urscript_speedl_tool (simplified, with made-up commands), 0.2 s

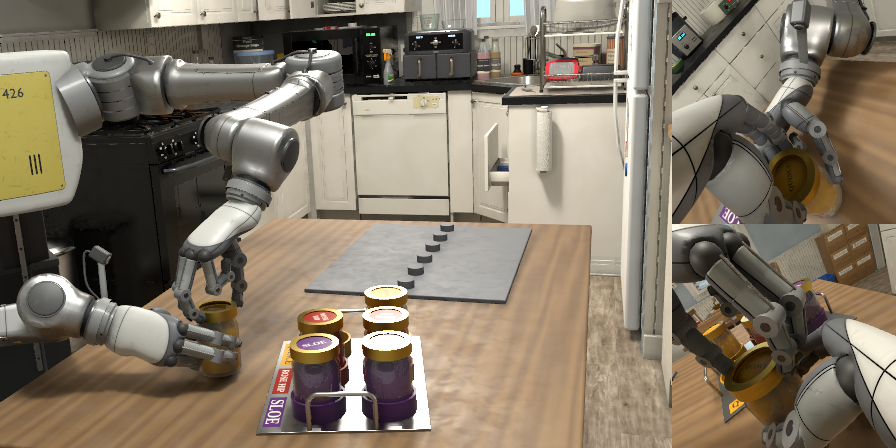R -196 440 1063, 67 47 58, 65 0 -76, 52, tips 13 17 134, 25 85 135, 7 86 135, -11 47 60. L -193 384 1065, 1 100 0, 70 -1 71, 53, tips 13 -16 134, 26 -85 135, 6 -84 135, -11 -45 64. Base. Camera 484, -1 25 97, 100 6 0

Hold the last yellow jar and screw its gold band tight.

right: speedl(in_tool([0.000, 0.000, 0.000, 0.00, 0.00, 0.00]), a=5)
right: rq_move(163)
right: set_thumb([0.000, 0.000, 0.000])
right: set_index([0.000, 0.000, 0.000])
right: set_middle([0.000, 0.000, 0.000])
right: set_ring([0.000, 0.000, 0.000])
left: speedl(in_tool([0.004, -0.003, 0.002, 0.01, 0.00, 2.00]), a=5)
left: rq_move(160)
left: set_thumb([-0.008, 0.037, 0.008])
left: set_index([0.001, -0.019, 0.002])
left: set_middle([0.003, -0.017, 0.002])
left: set_ring([0.000, -0.005, -0.014])
set_base([0.000, 0.000, 0.00])
